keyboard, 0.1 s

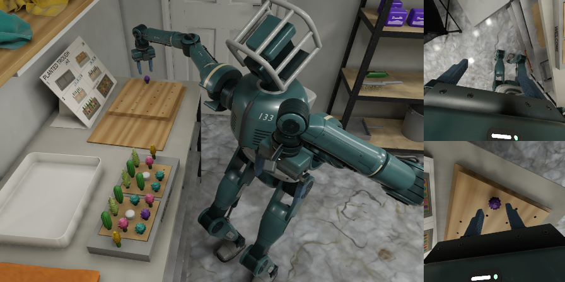R -332 850 1525, 0 100 1, 88 -1 48, 48. L 174 608 534, 0 100 0, -68 0 73, 110. Base. Camera 960, 1 66 75, 100 -2 0

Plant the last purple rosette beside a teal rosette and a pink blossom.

R> f3
